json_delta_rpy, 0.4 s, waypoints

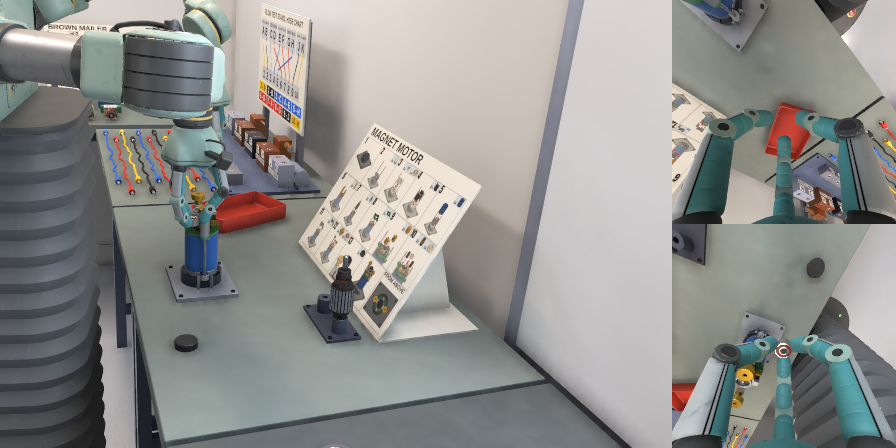R 381 -132 975, 0 0 -100, -100 -4 0, 18, tips 0 -17 147, 14 9 146, -15 9 146. L 403 180 1001, 0 0 -100, -99 14 0, 30, tips 0 23 146, 20 -12 146, -20 -11 146. Base. Camera 391 -1198 1378, 19 91 -36, 98 -18 8

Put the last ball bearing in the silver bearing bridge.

{"right": {"position": {"x": 13.0, "y": 91.7, "z": 11.6}, "rotation": {"roll": -0.1, "pitch": 0.2, "yaw": 6.2}, "grip": 0.02, "thumb": {"thumb_x": 0.0, "thumb_y": 3.7, "thumb_z": -1.4}, "index": {"index_x": -3.9, "index_y": -2.1, "index_z": -1.0}, "middle": {"middle_x": 3.2, "middle_y": -2.9, "middle_z": -1.8}}, "left": {"position": {"x": 0.5, "y": 1.1, "z": -0.4}, "thumb": {"thumb_x": 0.0, "thumb_y": 0.5, "thumb_z": -0.3}, "index": {"index_x": 0.1, "index_y": 0.2, "index_z": -0.2}, "middle": {"middle_x": 0.2, "middle_y": -0.1, "middle_z": -0.2}}}
